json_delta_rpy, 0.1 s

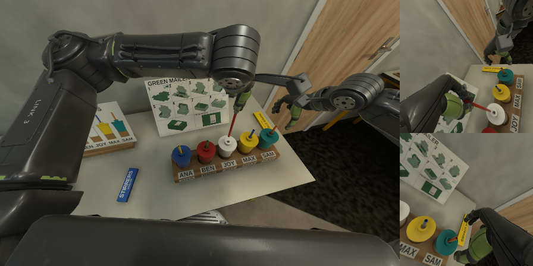R 463 -299 244, 0 0 -100, 98 21 -1, 71, tips 15 4 125, 24 90 126, 7 89 125, -10 40 66, -21 39 60. L 405 -100 348, 6 -2 -100, -91 40 -7, 0, tips 16 -37 124, 24 -51 126, 7 -53 126, -10 -41 59, -22 -41 53. Base. Head 3 54. Camera 96 0 631, 59 3 -81, 5 -100 0

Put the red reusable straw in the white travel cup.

{"right": {"position": {"x": 0.0, "y": 0.3, "z": 0.1}, "grip": 0.73}, "left": {"position": {"x": -1.4, "y": -2.2, "z": -0.9}}}
